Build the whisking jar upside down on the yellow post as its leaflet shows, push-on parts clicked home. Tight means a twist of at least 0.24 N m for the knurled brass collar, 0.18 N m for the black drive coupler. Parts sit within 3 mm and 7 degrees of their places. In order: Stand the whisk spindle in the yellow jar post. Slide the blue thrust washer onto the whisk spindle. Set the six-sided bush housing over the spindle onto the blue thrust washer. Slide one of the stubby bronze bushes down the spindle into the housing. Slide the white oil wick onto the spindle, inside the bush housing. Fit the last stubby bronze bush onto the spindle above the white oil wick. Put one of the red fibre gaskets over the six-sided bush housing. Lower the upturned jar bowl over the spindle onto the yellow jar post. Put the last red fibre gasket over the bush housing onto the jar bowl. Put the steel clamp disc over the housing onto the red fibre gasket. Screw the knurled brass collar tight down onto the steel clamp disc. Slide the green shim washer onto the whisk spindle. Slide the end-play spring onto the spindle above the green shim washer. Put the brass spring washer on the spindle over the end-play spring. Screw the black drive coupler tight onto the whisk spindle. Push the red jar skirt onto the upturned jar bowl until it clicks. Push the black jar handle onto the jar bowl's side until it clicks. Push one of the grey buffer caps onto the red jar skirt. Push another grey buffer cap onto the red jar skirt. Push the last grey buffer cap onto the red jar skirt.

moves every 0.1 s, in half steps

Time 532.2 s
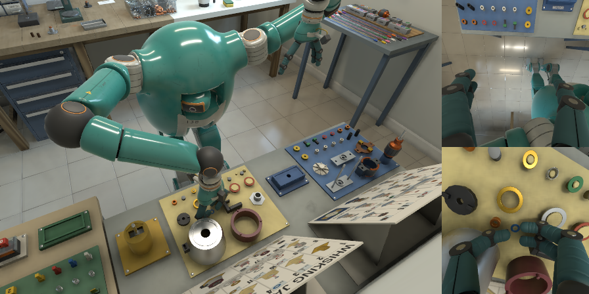C546 R496673349502600501560498580013t500484629i512515630m488513628e426587347 L568607450500600500411500455126t500575645i512426647m488426647e600578511

hold
Rm500503505
R498520498t500504500i500496500m500500503
R498514498t500505500i500495500m500498502
R498508498
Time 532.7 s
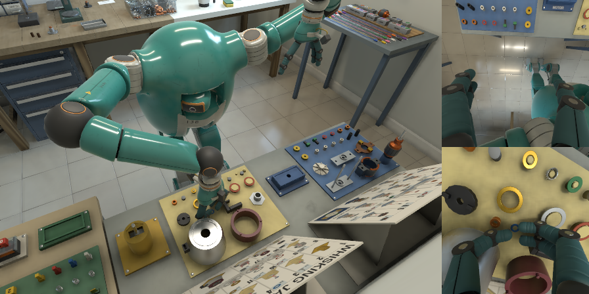C546 R496673349503600502560497580009t500487629i512512630m488513629e426587347 L568607450500600500411500455126t500575645i512426647m488426647e600578511

R498506498t500504500i500495500m500497501
R498504498t500503500i500495500m500496501
Rt500503500i500495500m500496501
Rt500503500i500496500m500495500
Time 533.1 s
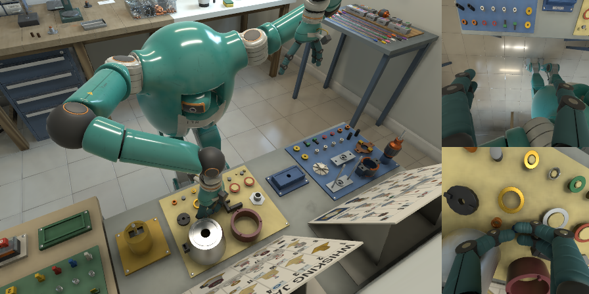C546 R495674349500600501561499579000t500491629i512506630m488509631e427587347 L569607450500600500411500455126t500575645i512426647m488426647e600578511

Rt500504500i500497500m500495500
R500500500498500500500t500500499i500499500m500499500
Rt500501499i500498499m500499499
Rt500501499i500498499m500499499
